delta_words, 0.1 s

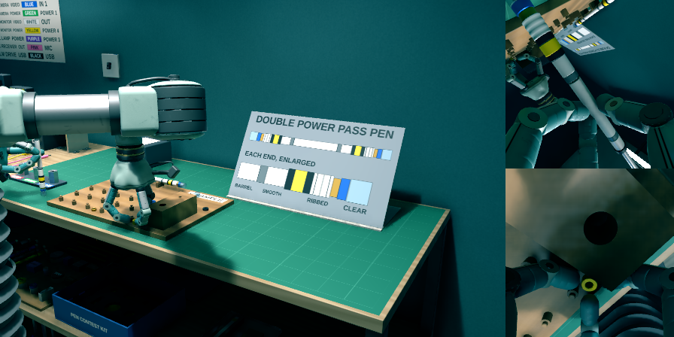R -264 429 997, 0 100 1, -40 0 -92, 21, tips 0 -19 132, 16 9 132, -16 9 132. L -568 329 1212, 100 -1 1, -1 0 100, 5, tips 0 16 147, 5 -6 143, -6 -6 143. Base. Camera 446, 0 29 96, 100 0 0

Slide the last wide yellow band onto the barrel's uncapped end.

R down 8 away 1 tipaway 0t500501500i500500500m500500500 L left 1 down 3 tipaway 0 close 5t500480489i486511489m515511489 B500500500
